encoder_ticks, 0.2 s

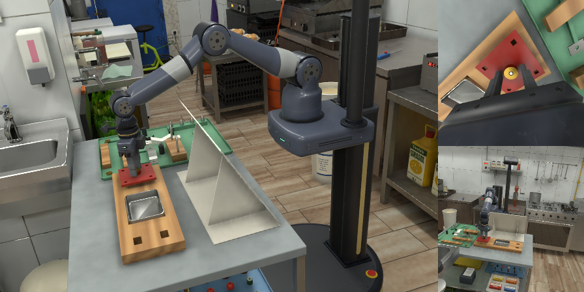R joints -7 69 42 0 70 29, 687 77 930, -1 0 -100, -37 -93 1, 40. Torso joints 585. Base. Camera 713 1295 1556, -22 -87 -43, -95 28 -8
1968,2829,2525,2047,2842,2376,40,585,0,0,2048

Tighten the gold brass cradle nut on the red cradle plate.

1968,2828,2526,2047,2843,2377,40,585,0,0,2048
